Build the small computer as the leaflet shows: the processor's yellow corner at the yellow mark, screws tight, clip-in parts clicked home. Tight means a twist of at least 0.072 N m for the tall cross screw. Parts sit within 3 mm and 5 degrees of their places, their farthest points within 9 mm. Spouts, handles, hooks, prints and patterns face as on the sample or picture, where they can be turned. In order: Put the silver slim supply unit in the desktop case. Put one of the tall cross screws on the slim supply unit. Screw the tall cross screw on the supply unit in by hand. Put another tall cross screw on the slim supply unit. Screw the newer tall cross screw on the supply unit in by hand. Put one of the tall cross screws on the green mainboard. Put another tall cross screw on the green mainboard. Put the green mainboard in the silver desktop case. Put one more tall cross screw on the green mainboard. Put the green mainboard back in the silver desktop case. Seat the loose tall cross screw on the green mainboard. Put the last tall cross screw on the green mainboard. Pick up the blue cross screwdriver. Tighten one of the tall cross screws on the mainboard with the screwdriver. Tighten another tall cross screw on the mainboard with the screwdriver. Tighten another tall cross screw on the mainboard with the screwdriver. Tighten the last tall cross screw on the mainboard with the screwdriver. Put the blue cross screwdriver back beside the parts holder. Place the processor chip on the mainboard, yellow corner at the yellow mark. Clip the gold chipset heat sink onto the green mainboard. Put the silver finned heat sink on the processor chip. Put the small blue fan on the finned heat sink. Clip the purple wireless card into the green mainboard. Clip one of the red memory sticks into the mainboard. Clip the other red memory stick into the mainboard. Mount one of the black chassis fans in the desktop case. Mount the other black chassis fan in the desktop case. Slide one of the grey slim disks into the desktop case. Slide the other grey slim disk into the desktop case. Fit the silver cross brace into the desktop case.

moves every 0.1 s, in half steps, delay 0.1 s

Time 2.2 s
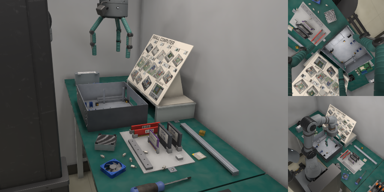C520 R473543472500600499408500462128e426441452

hold
B504500500
B514500500
B528500500
B541500500
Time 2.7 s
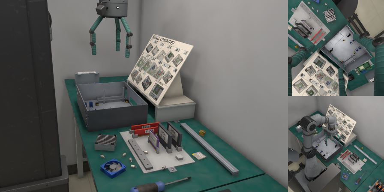C520 R472543475500600500408500462128e425441454

B552500500
B559500500
B562500500
B562500500
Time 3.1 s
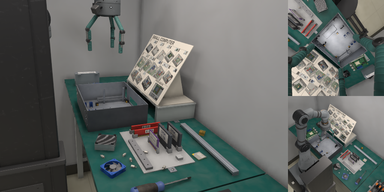C520 R463543496500600499408500462128e417441473

B559500500
B553500500
B543500500
B531500500
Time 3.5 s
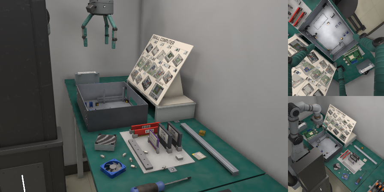C520 R453543520500600499408500462128e407441496

B517500500
hold
hold
hold
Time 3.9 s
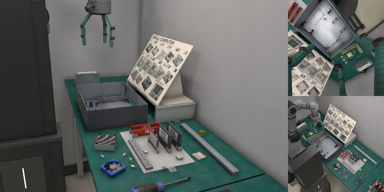C520 R451543525500600499408500462128e404441505

hold
hold
hold
hold
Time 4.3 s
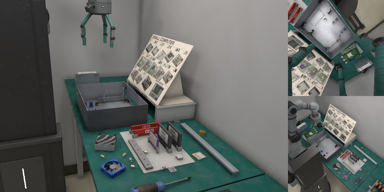C520 R451543525500600499408500462128e404441504

R489496515500506500460
R476494538500514500460
R460490561500524500460
R448486579500532500460
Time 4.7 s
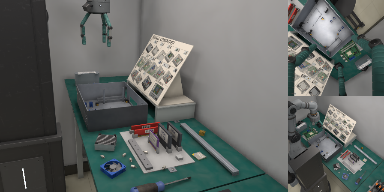C520 R448542530500600499405500468116e403442505

R439482594500536500464
R433480602503540501500
R430480606503542501500
R431480607503542501500
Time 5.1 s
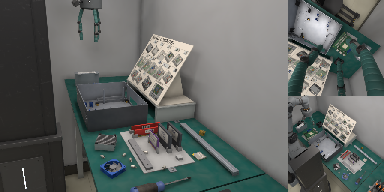C520 R435538550500600499400500496081e397442511

R433482607503540501500
R434482604503540501500
R437482596503538501500
R445484583503534501500
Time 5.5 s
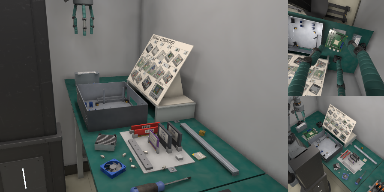C520 R420534572500600499403500526076e393446522

R460488561503526501500
R475492540503516501500
R489496522503508501500
hold
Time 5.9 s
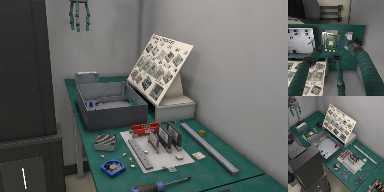C520 R412532584500600500409500542076e391449530

hold
hold
hold
hold
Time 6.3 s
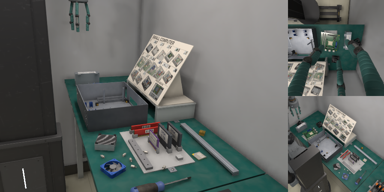C520 R412531584500600500409500542076e391449530

R502500499
hold
R502500499
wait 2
R500504500
R500512500e496516501
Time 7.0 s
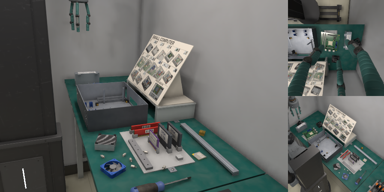C520 R412532584500600500409500542076e391449530

R500526500e496530501
R500540500e498540501
R500550500e500542500
R500552500e500544500
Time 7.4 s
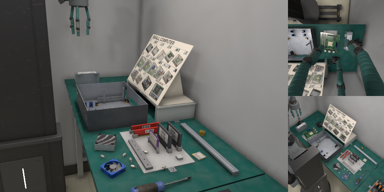C520 R412538584500600500409500542076e390455531

R500548500e500544500
R500544500e500542500
R500540500e500540500
R500536500e500540500
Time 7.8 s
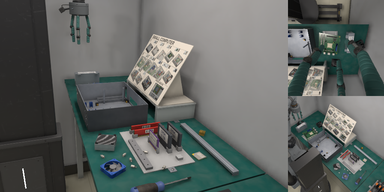C520 R412549584500600500409500542076e390464531

R500540500e500542500
R500542500e500542500
R500542500e500542500
R500540500e500542500
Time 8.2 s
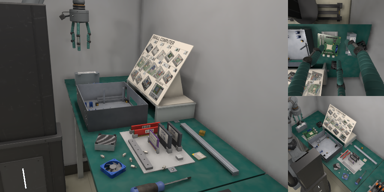C520 R412557584500600500409500542076e390473531

R500540500e500542500
R500536500e500540500
R500528500e499538498
R500514500e499524498
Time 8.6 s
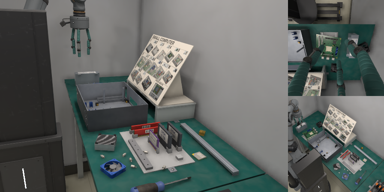C520 R413566584500600500409500542076e390482531

Re500508500
hold
hold
hold
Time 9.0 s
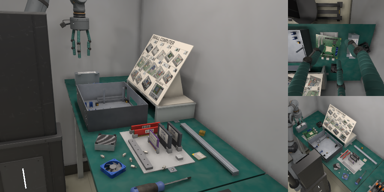C520 R413566584500600500409500542076e390485530

R499514513500496500500
R499528530500492500500
R501546551499486498500
R503558566499482498500
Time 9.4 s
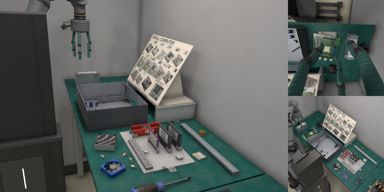C520 R412570588500600500408500538076e391487533

R502570579500478500500
R502576585502476499500
R502574581502478499500
R501562571502480499500
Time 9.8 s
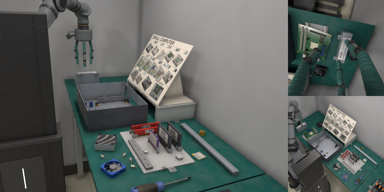C520 R413585605500600499403501523076e395499549

R500546554503484501500
R502530536504490500500
R501514519
R500504506502498499500
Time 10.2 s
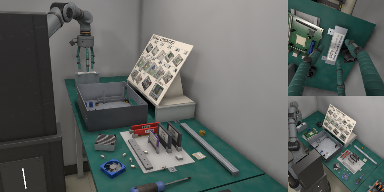C520 R413594615500600499401501513076e398511559

R501500502
hold
hold
R499518503503502501500
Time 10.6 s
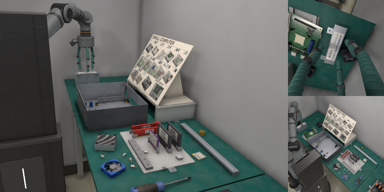C520 R413594615501600499401501513076e399511559

R499534503
R499538503
R499526503
R500514500
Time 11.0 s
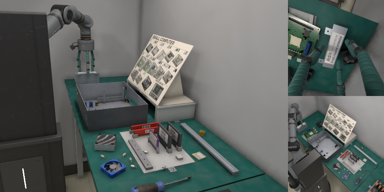C520 R412600616500600500401500513076e399513560

hold
hold
R500500500500500500464
hold
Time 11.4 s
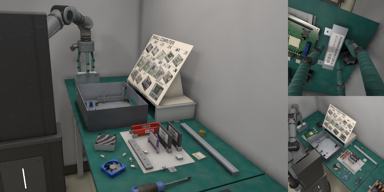C520 R412601616500600500401500513076e398514560

hold
hold
hold
hold
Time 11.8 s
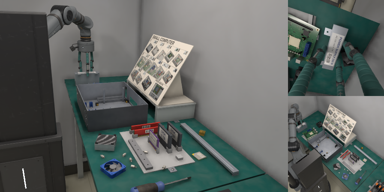C520 R412601616500600500401500513059e398514560

hold
hold
hold
hold
R501482502
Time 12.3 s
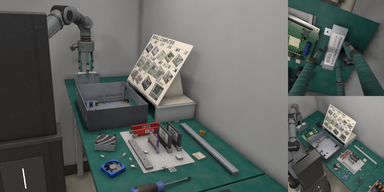C520 R412601616500600500401500513058e398514560

R502464499
R506446493
R510440481
R527442461
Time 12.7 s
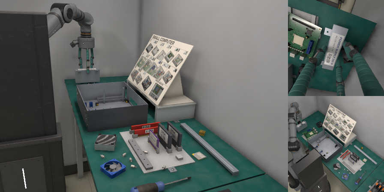C520 R413594615500600500401500513058e399511559

R547450436
R563454414
R568456401
R571456398
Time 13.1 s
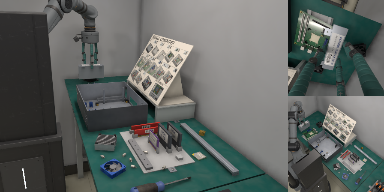C520 R424585601500600501401500513058e402499549

R573456397
R573456397
R575458397
R573458397
